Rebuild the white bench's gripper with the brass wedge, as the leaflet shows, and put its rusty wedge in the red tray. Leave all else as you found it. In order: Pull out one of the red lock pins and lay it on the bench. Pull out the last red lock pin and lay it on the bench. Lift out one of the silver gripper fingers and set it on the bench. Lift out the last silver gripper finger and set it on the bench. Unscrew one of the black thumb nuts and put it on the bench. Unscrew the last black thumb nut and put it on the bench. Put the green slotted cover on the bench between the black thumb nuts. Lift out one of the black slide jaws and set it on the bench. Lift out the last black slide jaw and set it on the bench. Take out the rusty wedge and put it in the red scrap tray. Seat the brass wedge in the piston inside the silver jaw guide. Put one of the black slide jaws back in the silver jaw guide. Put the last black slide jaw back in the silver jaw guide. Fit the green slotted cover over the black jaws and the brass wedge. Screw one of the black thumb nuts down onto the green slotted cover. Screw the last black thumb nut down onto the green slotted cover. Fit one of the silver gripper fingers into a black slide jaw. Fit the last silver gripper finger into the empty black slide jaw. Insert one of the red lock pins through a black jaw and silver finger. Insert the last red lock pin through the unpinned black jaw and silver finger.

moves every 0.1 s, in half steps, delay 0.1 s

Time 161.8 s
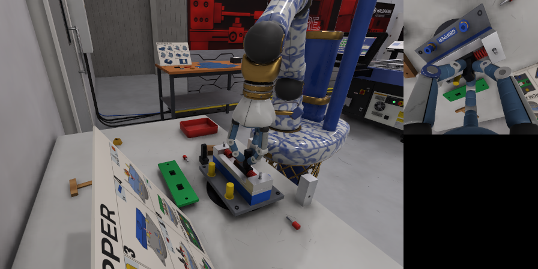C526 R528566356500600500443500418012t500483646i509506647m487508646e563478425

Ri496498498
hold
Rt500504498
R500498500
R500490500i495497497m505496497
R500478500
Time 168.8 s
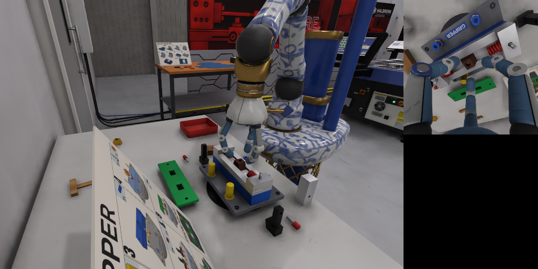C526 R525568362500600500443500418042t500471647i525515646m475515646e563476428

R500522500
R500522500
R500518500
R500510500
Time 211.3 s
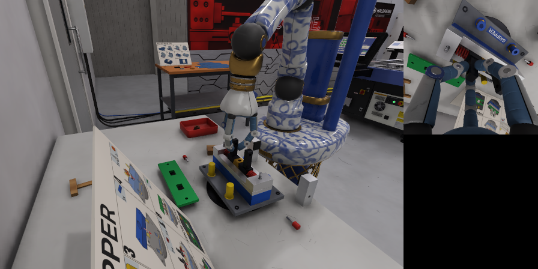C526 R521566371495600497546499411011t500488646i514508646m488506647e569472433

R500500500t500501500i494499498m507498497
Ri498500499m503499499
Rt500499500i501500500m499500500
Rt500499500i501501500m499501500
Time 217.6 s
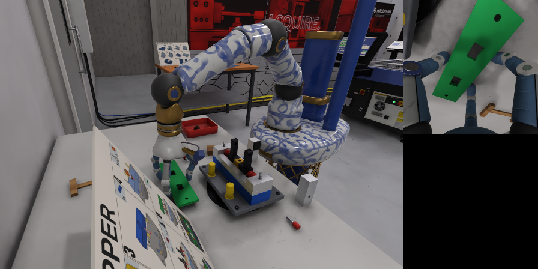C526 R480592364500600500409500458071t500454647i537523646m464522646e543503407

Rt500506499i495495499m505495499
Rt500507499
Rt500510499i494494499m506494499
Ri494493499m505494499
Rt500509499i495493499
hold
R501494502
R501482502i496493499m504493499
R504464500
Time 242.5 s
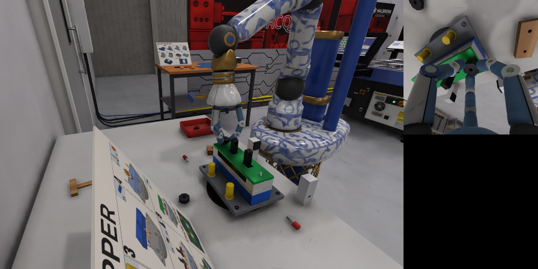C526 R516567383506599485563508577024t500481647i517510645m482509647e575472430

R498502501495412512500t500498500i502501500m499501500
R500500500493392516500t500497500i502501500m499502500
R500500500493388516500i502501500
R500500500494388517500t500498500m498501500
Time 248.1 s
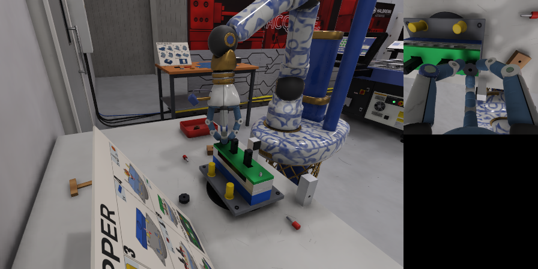C526 R516567383506599485520513597022t500481646i516509645m483509647e574471432

R500500500503566489500t500501500i499500500m502498499
R500502500501516497500t500499500i501500500m499500500
R500502500497456506500t500498500m499501500
R500502500494412513500t500498500i502501500m498501500
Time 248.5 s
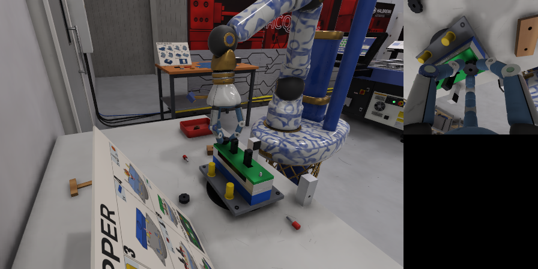C526 R516567383507599485563507577024t500480646i517509645m482510647e575472430

R501500502493390516500t500498500i502501500
R500498500494388517500t500498500
R500500500494388517500m498501500
R500500500493388516500
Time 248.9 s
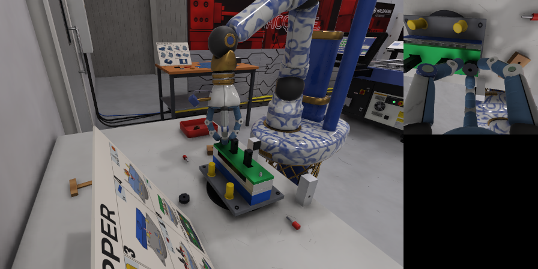C526 R516567383507599485496515599028t500478646i519510645m480510647e573471433

R498500501493388516500i501501501m499501500
R498498501493388516500t500499500m500501499
R500500500493388516500i501501501
R500500500493388516500
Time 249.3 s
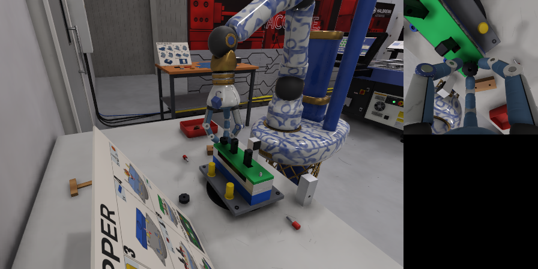C526 R516567383506599486424514563031t500477646i520511646m479511647e571471435

R500500500493388516500
R500500500491388517500
R500500500491388517500
R500498500493388516500
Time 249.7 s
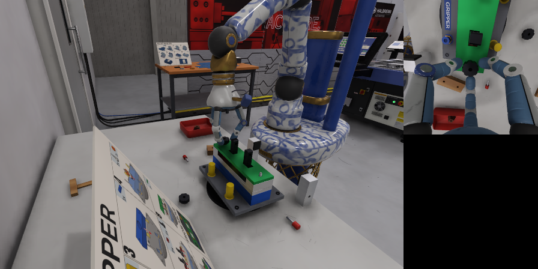C526 R516567383506599485401504486032t500476646i520512647m479512646e569470437

R500498500493388516500e497500502
R500500500493388516500
R500500500493388516500
R500500500494388517500
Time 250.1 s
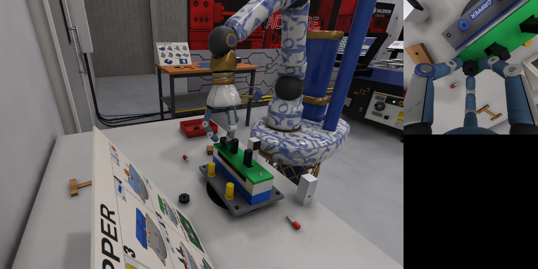C526 R516567383507599485443492418032t500476646i520512647m479512646e568470439

R500500500492388518500
R500500500493388516500
R498500501493388516500
R500500500493388516500
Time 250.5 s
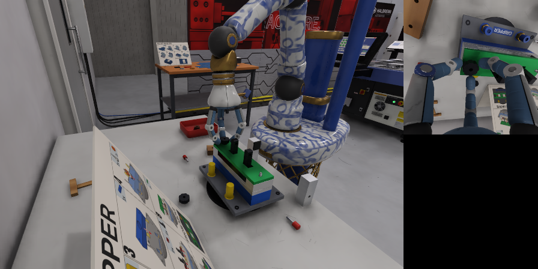C526 R516567383507599485532484407032t500476646i520512647m479512646e566470441

R501500502491390517500
R501500502492388518500t500502500i498499500m502499500
R500500500494388517500t500504500i496498500m504498500
R500498500493396516500t500504500
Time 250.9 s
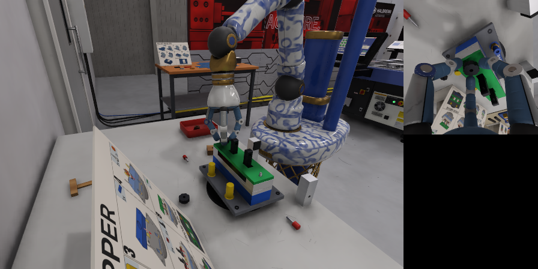C526 R516567383507599485586487451031t500476646i520512647m479512646e565470442

R500500500496434509500t500504500i496497500m504498500
R500500500498474504500t500504500i500499499m500501500
Rt500501500i498498499m501500500
Rt500503498i494495497m505497498
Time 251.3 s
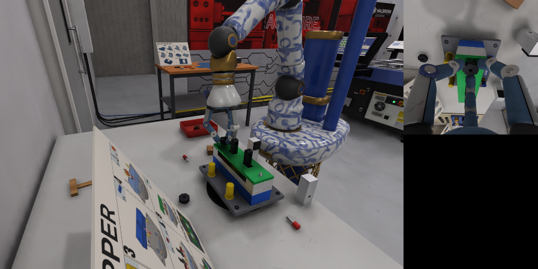C526 R516567383507599485600493500025t500481647i518511647m482511647e564470443

R500500500t500504497i491494496m507495496
Rm507496497
R500498500502526496500i493495497
R498498501506568490500t500504499i494496497m504498498
R498498501505600485500t500503500i495497498
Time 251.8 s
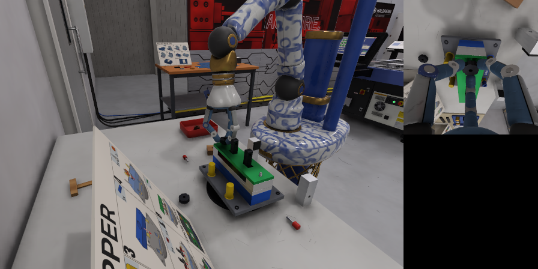C526 R516567383507599485599492493023t500481646i517510647m483510646e564470443

R500500500507610484500t500503499i493497497m504496498
R500500500509612483500t500504499i492497497m504494498
R499500498508614482500t500504498
R500500500506614483500i492496496
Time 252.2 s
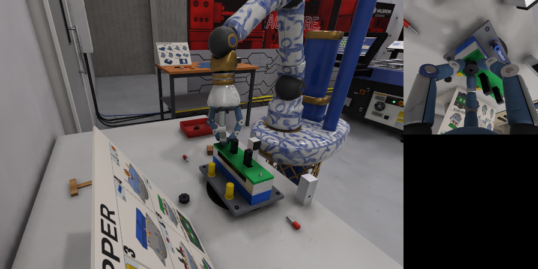C526 R516567383507599485566485426023t500481646i517510647m484511646e565470442

R500500500507612484500e511500487
R498500501509612483500
R498498501508612482500
R498500501506612483500
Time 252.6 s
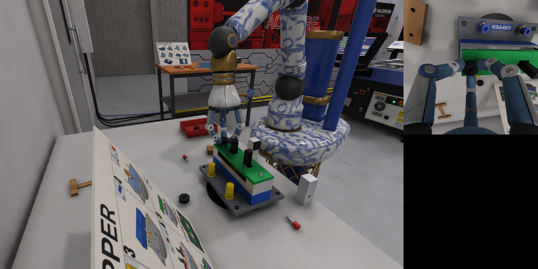C526 R516567383507599486478487403023t500481646i517510647m484510646e567470439

R500500500507612484500
R501500502507612484500
R501500502506614483500
R500498500506614483500t500506498i493497497m502495498
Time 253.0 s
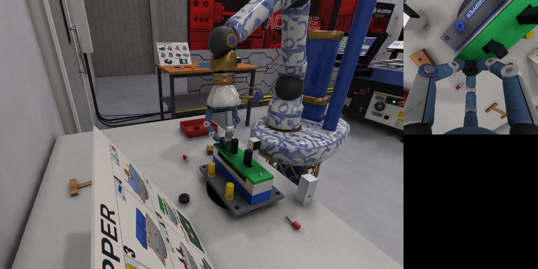C526 R516567383506599485419496442022t500480646i516510646m484510646e568470438

R500498500508612482500
R500500500508612482500
R500500500507612484500
R501498502507612484500i495496498
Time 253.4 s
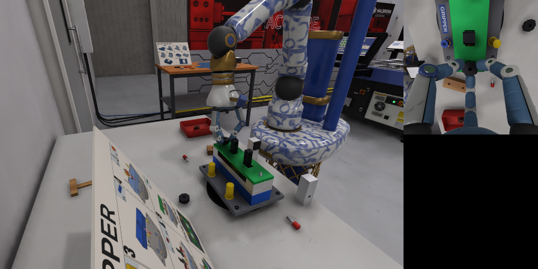C526 R516567383507599485403510520022t500480647i515510646m483509645e570471436

R501498502507612484500
R500500500506612483500
R502500499506614483500e513504483
R502500499509612483500
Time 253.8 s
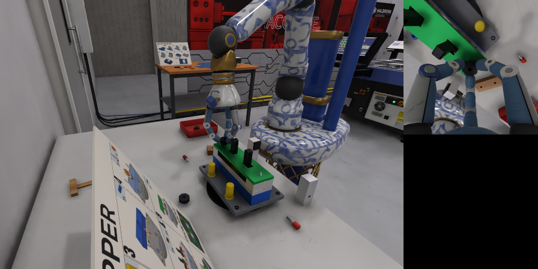C526 R516567383507599485450516585022t500480647i515509646m483509646e571471435

R502500499509612483500
R499500498507612484500
R499500498507612484500t500506497i497497499m504494498
R499500498506588487500t500503499i498498500m502497499
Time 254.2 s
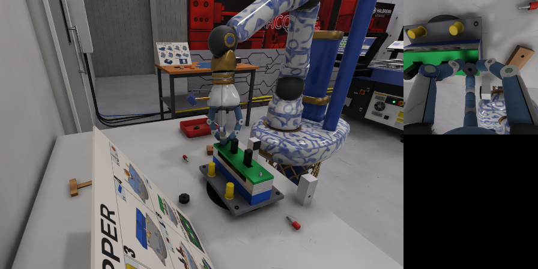C526 R516567383507599485530512595022t500480646i515510646m482509646e574472431

R499502498t500499500i500499500m501500500
R499502498498484501500i501500500m499500500
R500502500494432510500t500498500i501500499m499501499
R500502500493400516500t500497500i502500499m498501499
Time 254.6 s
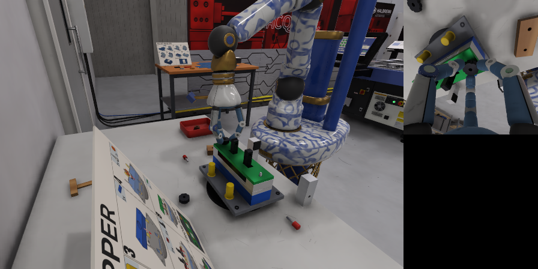C526 R516567383507599485560508580025t500480646i516511646m482510647e575472430

R500500500493388516500
R500500500493386516500t500498500m499500500
R500500500491386517500i502501500
R500500500491388517500i502501501m500501501
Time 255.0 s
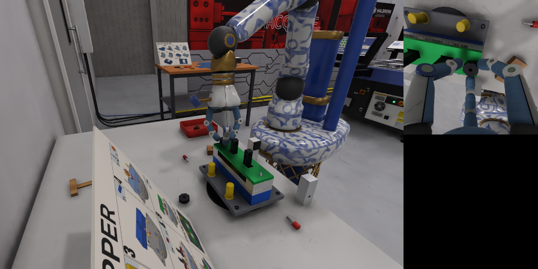C526 R516567383507599486486515598029t500477646i518511645m480511646e573471433

R500498500494388517500m500501501
R500498500494388517500
R500500500493388516500i501500500
R498500501493388516500i501500500
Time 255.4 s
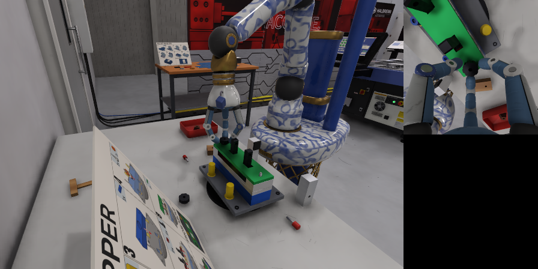C526 R516567383506599485412512546031t500476646i520512646m480512647e570470436

R498500501493388516500
R500500500493388516500
R500500500493388516500
R500500500493388516500
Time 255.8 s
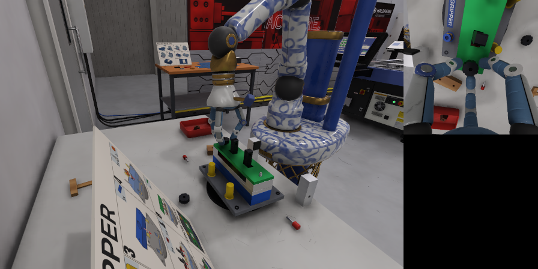C526 R516567383506599486403503476031t500476646i520512646m480512647e569470438

R500498500493388516500e498500504
R500500500493388516500
R502500499493388516500
R500500500491388517500
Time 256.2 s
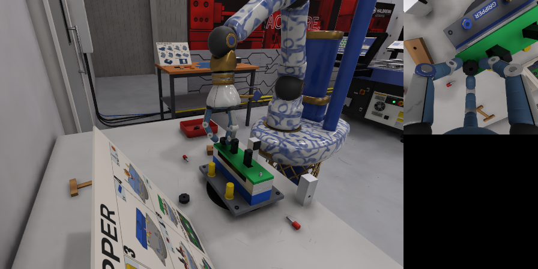C526 R516567383507599485461489409031t500476646i520512646m480512647e567470439

R500500500491388517500
R500500500493388516500
R500500500494388517500
R500500500494388517500
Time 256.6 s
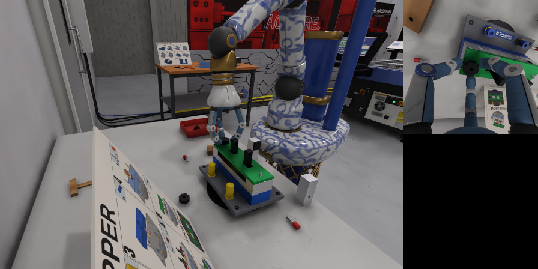C526 R516567383507599485541484410031t500476646i521512646m480512647e566470441

R503498501493388516500
R500500500493388516500t500505500i496498500m504498500
R500500500491388517500
R500500500494412513500t500505500i496498500m504498500
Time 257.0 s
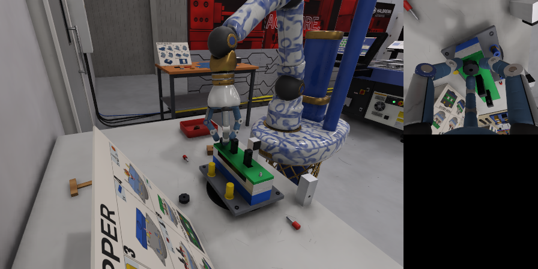C526 R516567383507599485591488461030t500477646i520512646m480511647e564470442

R500498500497456506500t500499500i496497500m505497500
R500500500499488503500t500502499i497497499m504498498
Rt500505498i493495497m508496496
Rt500504498i496497497m506498497
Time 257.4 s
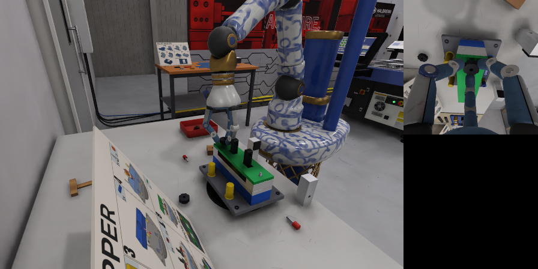C526 R516567382507599485600493500024t500480647i517511647m482509647e564470443

R498500501502526496500t500503499
R499500503504568491500
R499498503505600485500i495497498
R501498502506612483500t500503499i494497498m506496497
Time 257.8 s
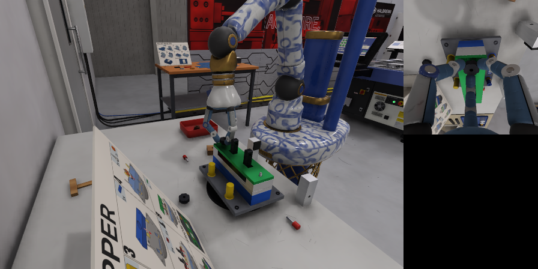C526 R516567383506599485597490478023t500481646i518510646m483510647e564470443

R500500500508614482500t500504498i493497497
R500500500508612482500m506495497
R500498500509612483500t500504498e511500487
R501498502509612483500i492498497
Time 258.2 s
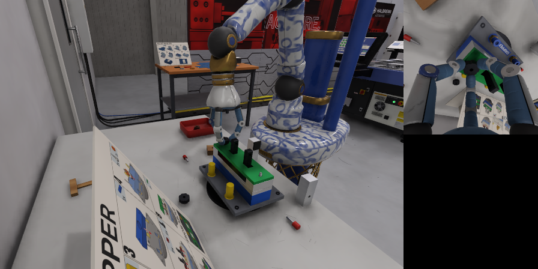C526 R516567383507599485539484410023t500481646i518510647m484509646e566470441

R502498499507612484500
R500500500506614483500
R500500500506612483500
R500498500506612483500
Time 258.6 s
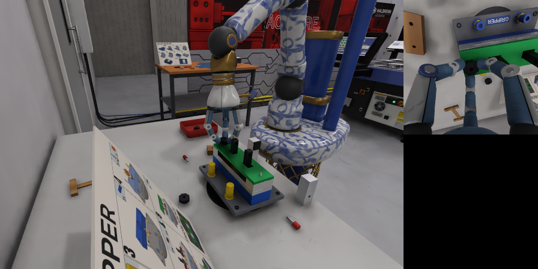C526 R516567383506599485468488406022t500481646i517510646m484508646e567470439

R500498500507612484500
R500500500509614483500
R500500500508612482500t500506498m504497498
R499500498506612483500
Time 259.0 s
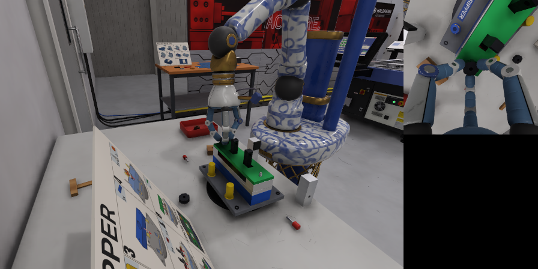C526 R516567383506599485409500459022t500480646i517510646m484508646e569470438

R499500498507612484500
R500500500507612484500
R500500500507614484500i495498497m505499498
R500500500506614483500e512504484
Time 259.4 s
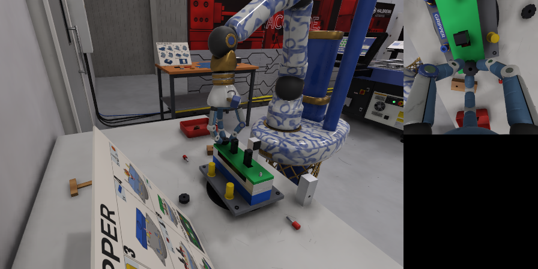C526 R516567383507599485409512539022t500480647i516510646m483507646e570470436

R499500498506612483500
R499500498507612484500
R498500501509612483500i496497499m506497498
R498500501509614483500
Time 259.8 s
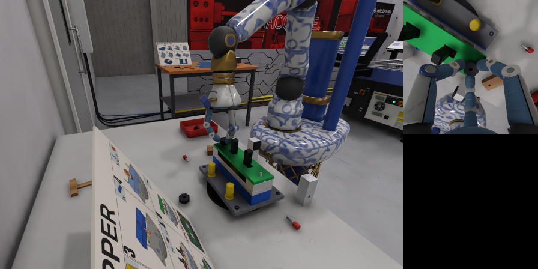C526 R516567383507599485479516596022t500481646i516511645m482509646e573471432

R498500501507612484500
R498500501507612484500
R498502501506588487500t500503499i498499500m503498499
R500502500503542494500t500499500i500500499m500501500
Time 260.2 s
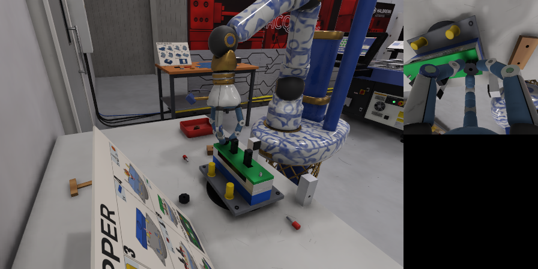C526 R516567383507599485549510587022t500481646i516510646m482509647e575472431

R500502500498484501500i501500500m499501500
R500502500496430509500t500498500i501500500m499501500
R500502500493398516500t500498500i502501500m498501500
R500500500491388517500t500498500i502501500
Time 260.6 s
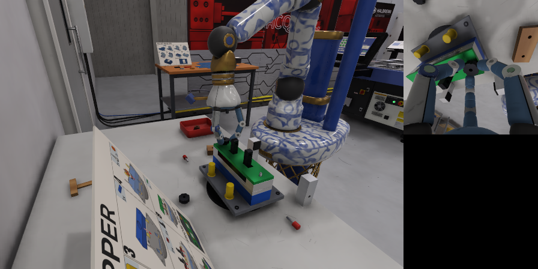C526 R516567383507599485546510588026t500480646i517511646m480510647e574472430

R500500500493388516500
R498500501494388517500t500498500i501500500m499501499
R500498500491388517500
R501498502493388516500i501500501m500501500
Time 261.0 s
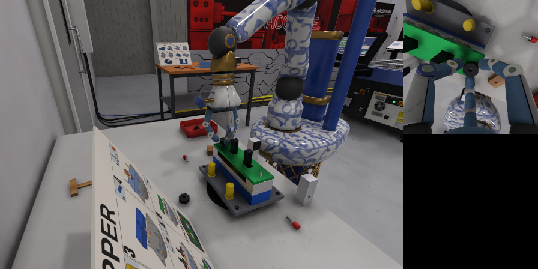C526 R516567383506599485456516588030t500477646i519512646m479511647e571471434

R501500502493388516500i502500501
R500500500493388516500
R500500500493388516500
R500500500491388517500
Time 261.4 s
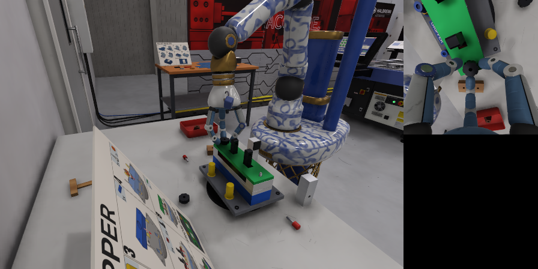C526 R516567383507599485408512536031t500476646i520512646m479512647e570471436

R500500500491388517500
R498498501493388516500
R500498500494388517500
R500500500493388516500e497500502
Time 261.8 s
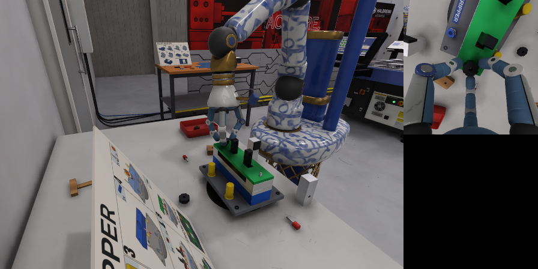C526 R516567383507599485410500457032t500476646i520512647m479512647e568470438

R500500500493388516500
R499500498493388516500
R500500500492388518500
R501500502491388517500
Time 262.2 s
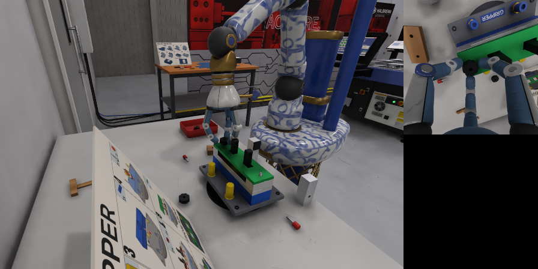C526 R516567383507599485481487403032t500476646i520512647m479512647e567470440

R501500502493388516500
R500500500494388517500
R500500500494388517500
R500500500493388516500
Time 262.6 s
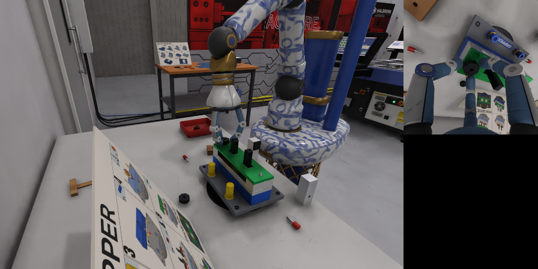C526 R516567383507599485551484415032t500476646i520512647m479512647e566470441

R500500500493386516500t500504500i496497500m505498500
R500500500491388517500
R500498500494412513500t500504500i496497500m505497500
R500498500497456506500t500505500i500500499m505497500
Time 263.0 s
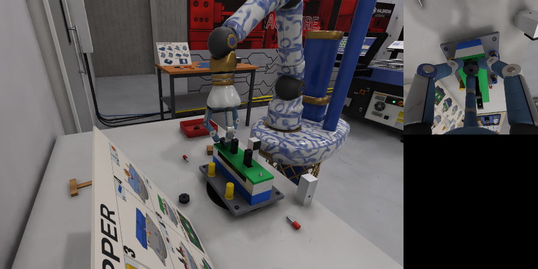C526 R516567383507599485598490481026t500479646i518510647m482510647e564470443

R500500500t500502499i497498498m504498498
Rt500504497i492495496m508496495
Rt500503498i494497498m506498496
hold
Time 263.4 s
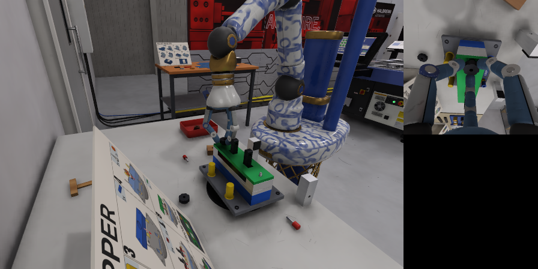C526 R516567383507599485600493501023t500480646i517510646m483509647e563470443

Ri496498499m506499498
R502498499
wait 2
R500498500503544494500
R500498500506590487500
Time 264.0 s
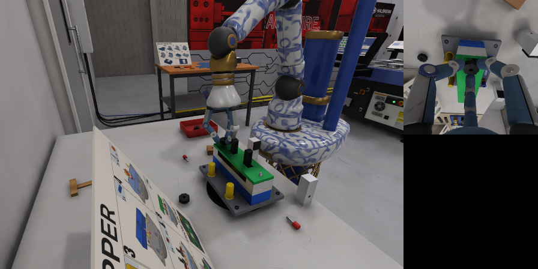C526 R516567383507599485600493497023t500480646i517509646m483509647e563470443

R500498500507612484500i494498498m506497498
R501500502507614484500t500504498i492498497m506496497
R501500502507612484500t500505498i491498496
R500498500506612483500
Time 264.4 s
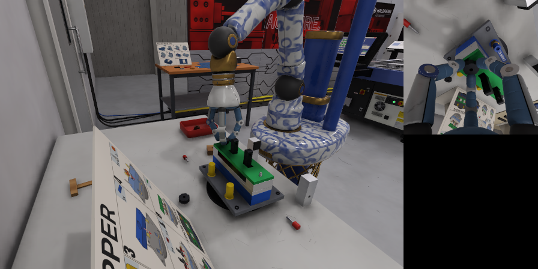C526 R516567383506599485558484420023t500481646i518508647m484510646e565470442

R500498500506612483500i492499497m506495497e511502487
R500498500508612482500
R502498499508612482500
R500500500507612484500
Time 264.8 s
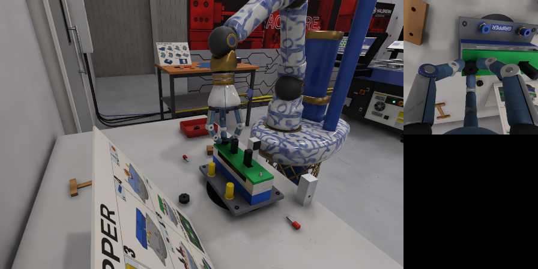C526 R516567383507599485479487403023t500480646i517509646m484510646e567470440

R500500500507614484500
R500500500508614482500
R500500500508612482500
R500500500507612484500
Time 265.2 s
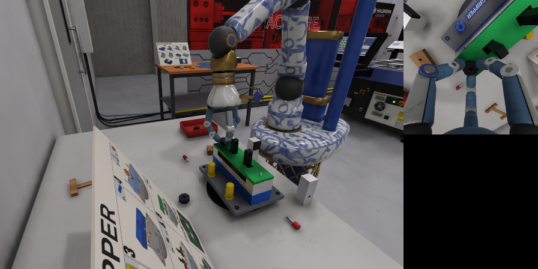C526 R516567383507599485414499450022t500480646i517508646m484510646e569470438

R500500500507612484500m504495498
R500502500506612483500
R500502500506612483500
R500502500509614483500
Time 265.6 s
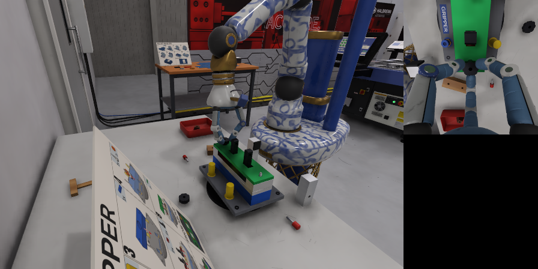C526 R516567383507599485405511529022t500481646i517508646m484510646e570471436

R500502500509614483500
R500502500507612484500i493501497m505494497
R503502501506612483500
R502502499506612483500
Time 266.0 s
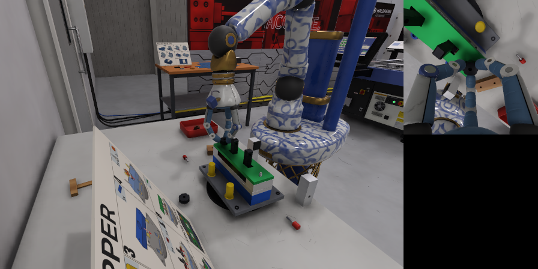C526 R516567383507599485458516589021t500482646i516508645m483510646e572471434

R502502499509612483500e514504480
R502502499509614483500
R502502499507614484500
R502502499507604484500t500502499i494501499m504494497
